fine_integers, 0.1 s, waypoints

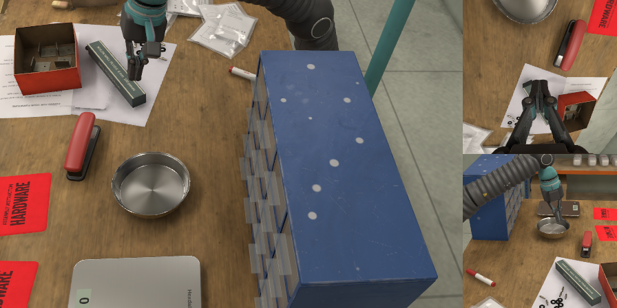R 263 -508 174, 7 -23 -97, 22 -95 24, 0. Camera 935 -413 770, -61 10 -78, 7 99 7
26263,-50831,17380,28874,3312,604,0

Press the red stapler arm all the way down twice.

26511,-53535,16165,27125,3607,943,9
